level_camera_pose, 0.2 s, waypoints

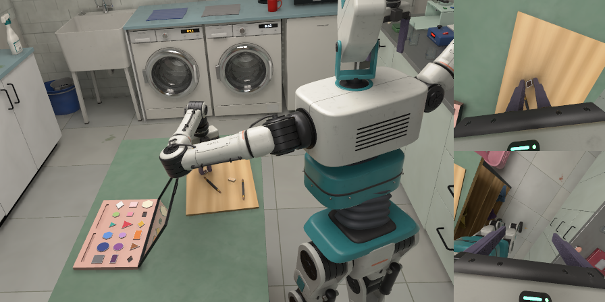R 505 571 1421, 0 100 0, 93 0 37, 128. L -161 940 1306, 0 100 0, 87 0 50, 23. Base. Camera 963, -5 55 83, 100 8 0
R626643605500600500593500537128 L460735577500600500587500550023 B500500500

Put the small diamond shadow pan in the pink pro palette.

L460735577500600500587500550000
